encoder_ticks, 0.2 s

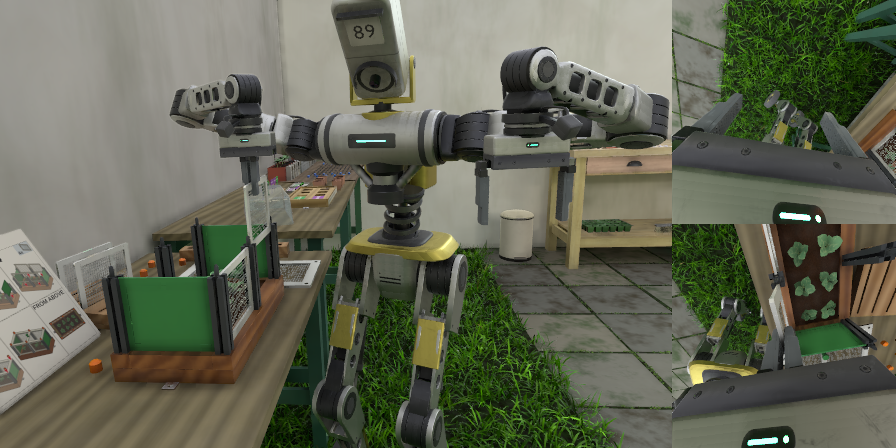R joints 122 57 -98 129 -65 94 49, 311 -194 302, 0 0 -100, 39 -92 0, 4. L joints 112 80 -92 115 -78 106 -113, 350 361 292, 0 0 -100, 50 -87 0, 110. Torso joints 396. Base. Camera 1095 456 457, -85 -48 -23, -48 87 -5
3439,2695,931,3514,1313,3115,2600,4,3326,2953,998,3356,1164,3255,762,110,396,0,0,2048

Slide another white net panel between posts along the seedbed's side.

3409,2701,916,3534,1275,3090,2607,0,3326,2953,998,3356,1164,3255,762,110,396,0,0,2048
